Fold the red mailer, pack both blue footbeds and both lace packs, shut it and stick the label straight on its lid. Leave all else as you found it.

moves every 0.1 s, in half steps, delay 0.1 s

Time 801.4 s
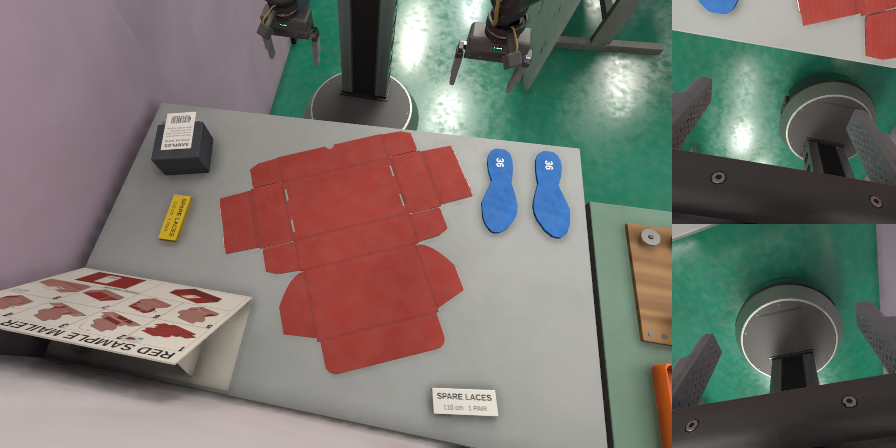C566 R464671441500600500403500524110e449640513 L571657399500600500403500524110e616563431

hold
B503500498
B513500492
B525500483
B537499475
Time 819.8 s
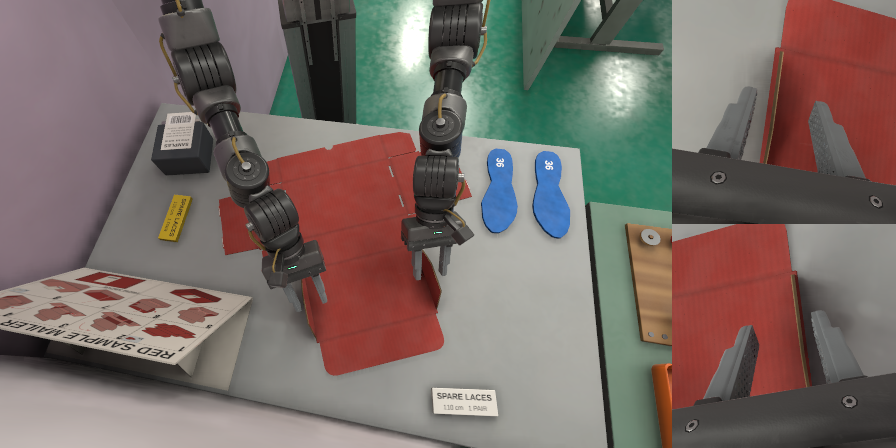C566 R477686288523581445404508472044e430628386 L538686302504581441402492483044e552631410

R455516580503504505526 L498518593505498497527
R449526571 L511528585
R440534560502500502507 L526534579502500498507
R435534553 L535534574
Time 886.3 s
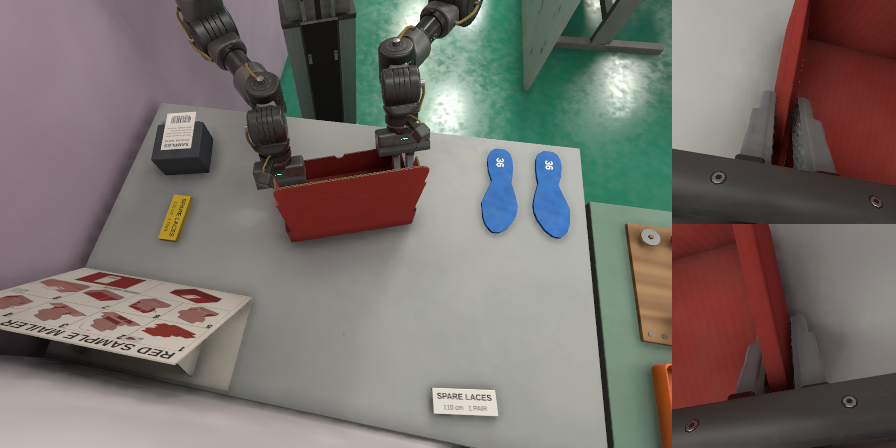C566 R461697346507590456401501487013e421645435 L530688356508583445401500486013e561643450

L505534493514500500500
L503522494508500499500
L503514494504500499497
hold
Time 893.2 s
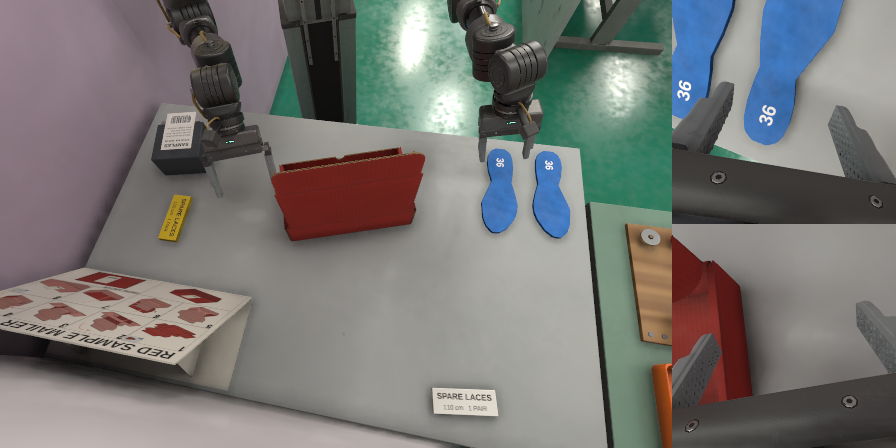C566 R442672346511580441402500482110e407644447 L587679365517597482402519510078e569642452

L518562501532508529500
L506526501514504512500
hold
hold
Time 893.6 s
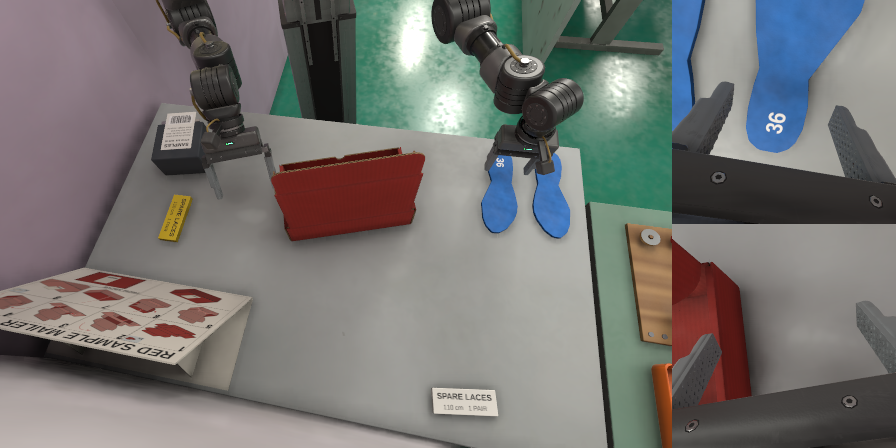C566 R442672345511580441402500482110e407644447 L590689365500600501401500517078e561641436

hold
hold
hold
L502502500
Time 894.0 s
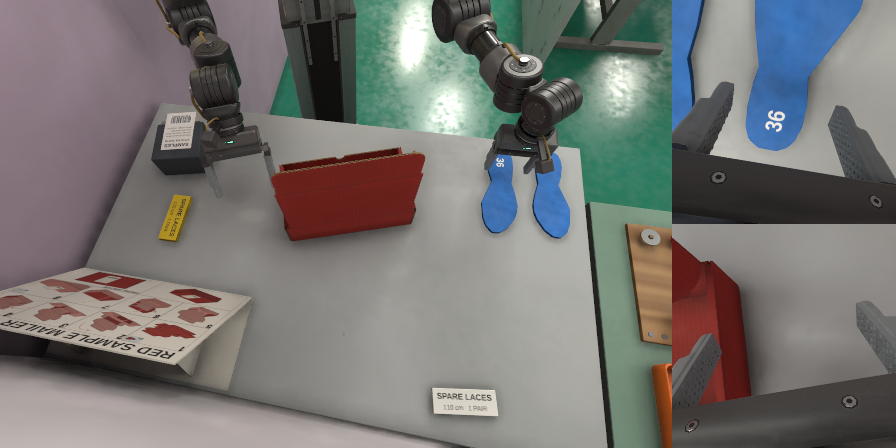C566 R442672345511580441402500482110e407644447 L590689365500600501401500517078e561641436

hold
L500500502
hold
hold
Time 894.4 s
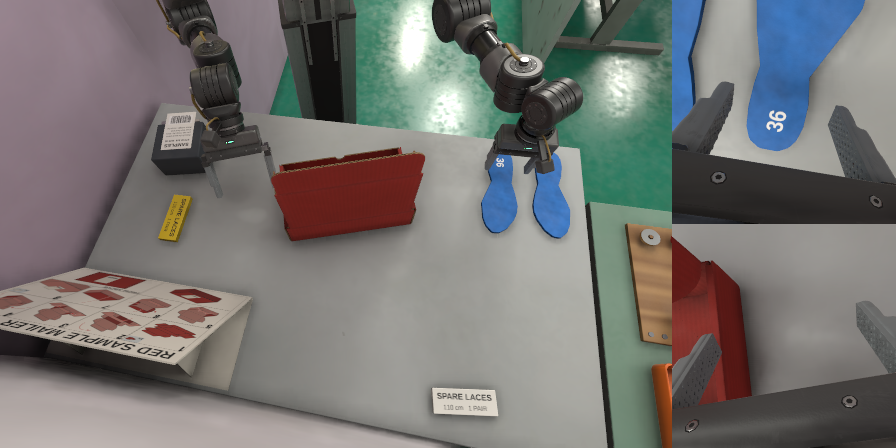C566 R442672346511580441402500482110e407644447 L590689365500600501401500517078e561641436

hold
L499520492498500502500
L498538484
L498542486
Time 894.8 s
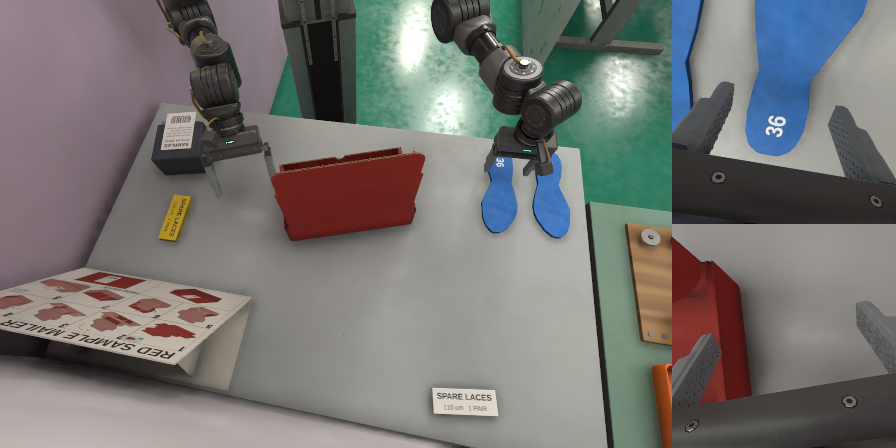C566 R442672346511580441402500482110e407644447 L590693364500600500401500516078e560641434

L499532492
L501524496
L500516498
L500512500
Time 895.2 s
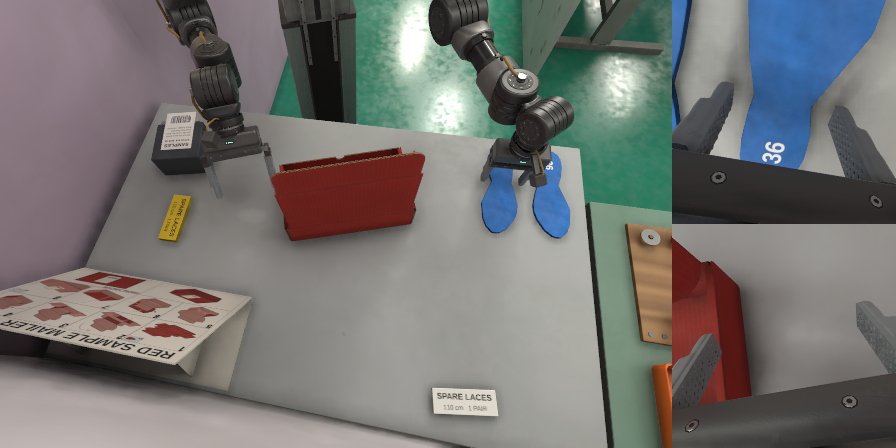C566 R442672345511580441402500482110e407644447 L590698362500600500401500517078e559641433

L500508500
L500506500
hold
L500500500
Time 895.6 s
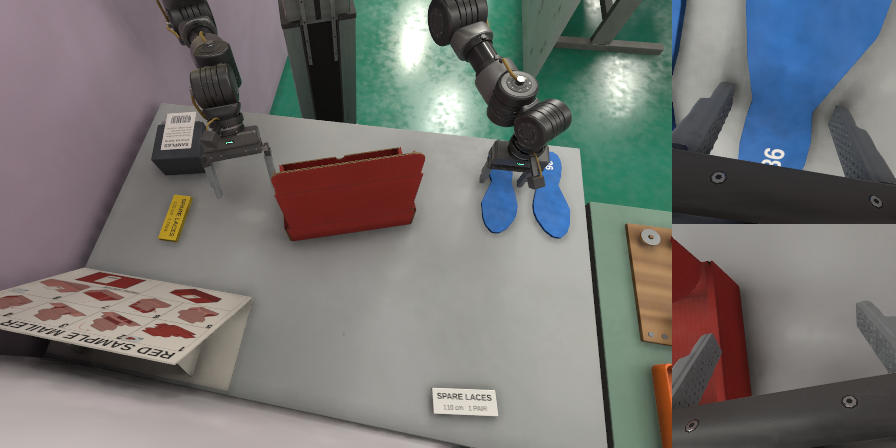C566 R442672345511580441402500482110e407644447 L590700362500600500401500517078e559641433

L500498500500500500460
L500498500500500500460
L500500500500500500460
L500500500500500500460
L500500500500500500460
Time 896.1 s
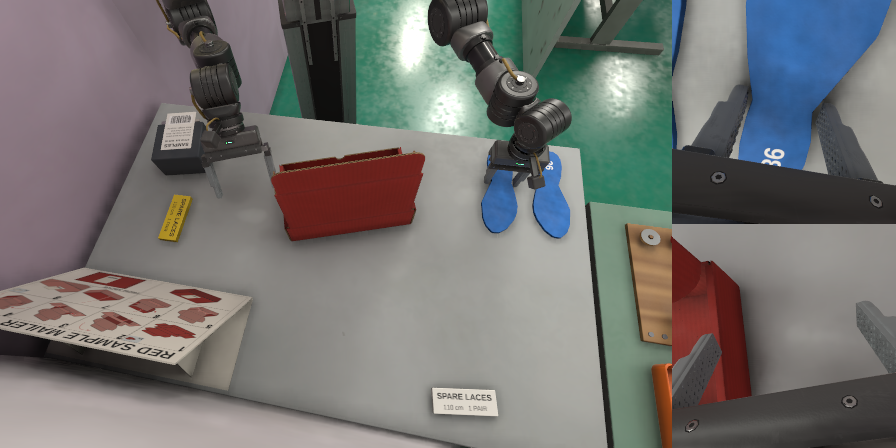C566 R442672345511580441402500482110e407644447 L590700362500600500401500517051e559641433

L500500500500500500490
L500500500500500500490
L500500500500500500490
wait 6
L500498502
hold
hold
hold
